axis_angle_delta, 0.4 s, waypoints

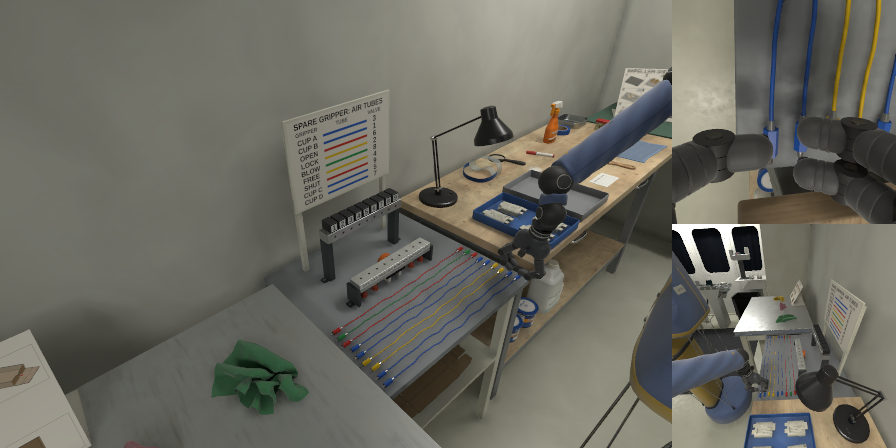R 538 -423 45, 23 -3 -97, 97 -9 23, 14, tips 0 -19 159, 15 18 160, -15 18 160. Base. Camera 176 684 941, 63 -55 -54, -69 -72 -7

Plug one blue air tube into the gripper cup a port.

position: 0.0 -0.1 -0.5; rotation: 0.63 -0.78 0.07 0.3; gripper: 1.4; thumb: 0.0 0.0 -0.1; index: 0.0 0.0 0.0; middle: 0.0 0.0 0.0
base: 0.0 0.0 0.0
